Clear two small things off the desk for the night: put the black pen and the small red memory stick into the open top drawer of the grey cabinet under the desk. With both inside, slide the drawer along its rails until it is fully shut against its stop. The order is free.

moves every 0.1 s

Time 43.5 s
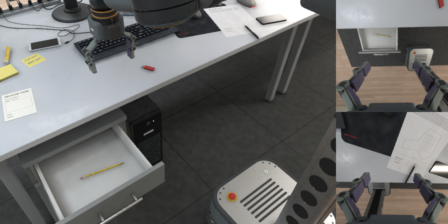C544 R567642574500600500581500558106e615580507 L461620426500600500581500558106e498540357

R502499499500500500460 L503498498500500500460
R506502499500501501460 L502498498500500500460
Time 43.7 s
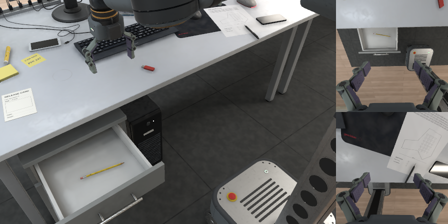C544 R567642574500600500581500558106e615580507 L461620426500600500581500558106e498540357

R514508498500503503460 L502498498500500500460
R527516496500507505500 L502498498500500500460
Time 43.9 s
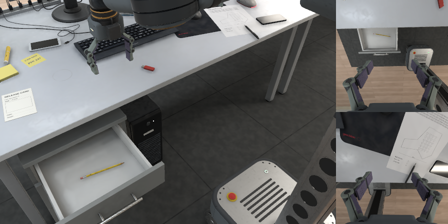C544 R568642573499600500582501557098e616582507 L461620426500600500581500558096e498540357

R541524493501510508460 L503498498500500500460e501499499
R550528490501512509460 L503497498500500500460
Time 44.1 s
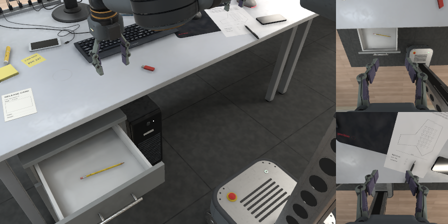C544 R576647572494600501586505551066e622588504 L461620426501600500581499558062e498540357

R556530488502513510468 L503497497500500501471
R557529486502513510500
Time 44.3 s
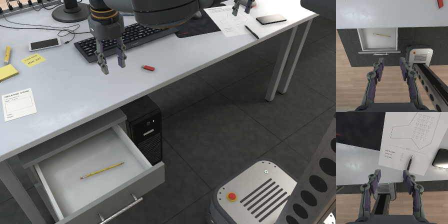C544 R583651571490599502588508547060e632595500 L461620426500600500581500558041e498540357

R557528484503513510500
R550524485502511509500 L502499498500500500500
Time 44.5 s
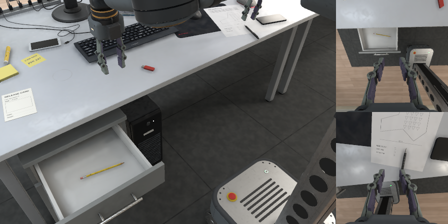C544 R592656569485599505591512540040e643601496 L461620426500600500581500558040e498540357

R540518487502509507500
R527511491501506505500
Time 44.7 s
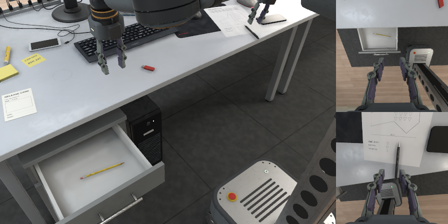C544 R600660566480598508593517534040e652603492 L461620426500600500581500558040e498540357

R516506495
R508503497
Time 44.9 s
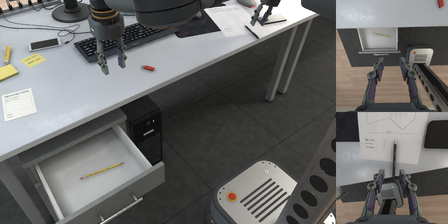C544 R602661565478597508593518533040e657604491 L461620426500600500581500558040e498540357

R504501499
L502498498
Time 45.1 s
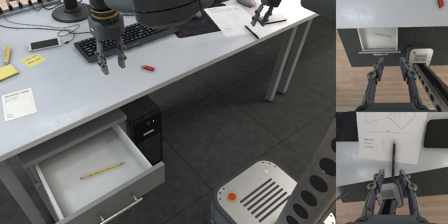C544 R603661565478597508593518532040e657604490 L461620426500600500581500558040e498540357

hold
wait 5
R501498499
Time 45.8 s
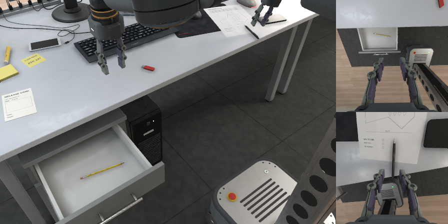C544 R603661565478597508593518532040e657604490 L461620426500600500581500558040e498540357

hold
hold
R502499500
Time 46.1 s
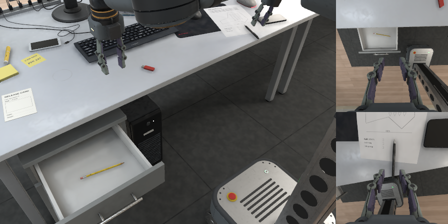C544 R603661565478597508593518532040e658604490 L461620425500600500581500558040e498540357

hold
hold
hold
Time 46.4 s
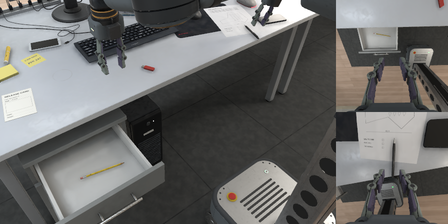C544 R603661565478597508593518532040e658604490 L461620426500600500581500558040e498540357

L501499499
L499500499501499501500
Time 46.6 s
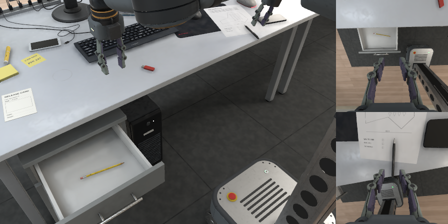C544 R603661565478597508593518532040e658604490 L461620426500600500581500558040e498540357

L495502499502498502500
L490504499503497503500e503516497
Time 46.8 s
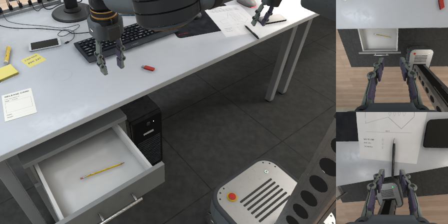C544 R603661565478597508593518532040e658604490 L459621426499600501581500559040e498541357

L485508500504495505500e506526496
L481512501505493506500
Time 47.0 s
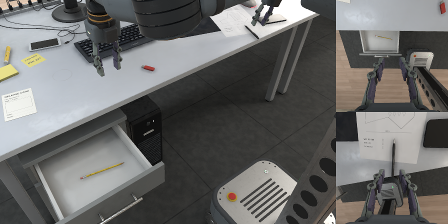C544 R603661565478597508593518532040e658604490 L457622426497600503579501561040e499544356

L478517503506491507500
L476522504507490508500
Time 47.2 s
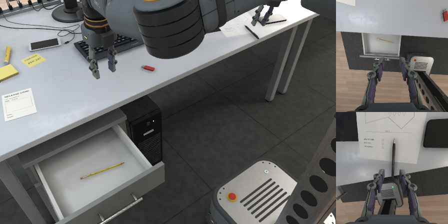C544 R603661565478597508593518532040e658604490 L453625426493600506576501566040e500551356

L477527507507489508500
L479532511507488508500
